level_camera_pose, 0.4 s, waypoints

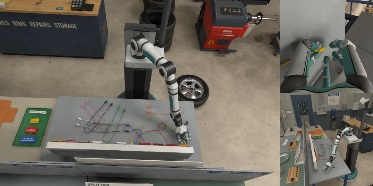R 433 1513 514, 37 64 -67, -26 -62 -74, 37, tips 0 -27 146, 26 -8 146, 15 21 146, -16 22 146, -25 -8 146. Base. Camera 2393, 3 84 54, 100 -4 0
R608878379537564433474438426037t500500500i500500500m500500500r500500500l500500500 B500500500

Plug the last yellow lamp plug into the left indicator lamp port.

R608879379537565433474438426023t500502500i488504500m494492500r506492500l502501501
